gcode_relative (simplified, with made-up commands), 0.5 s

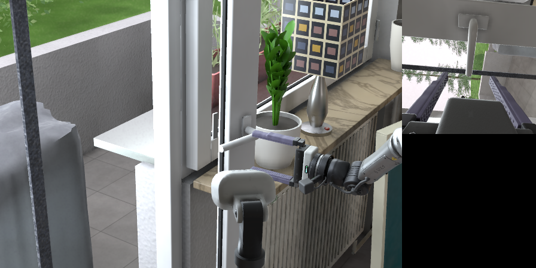R 523 -40 1170, 94 34 1, 0 1 -100, 80. Camera -442 948 1825, 70 -59 -41, -65 -76 1

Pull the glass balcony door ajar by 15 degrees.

M2
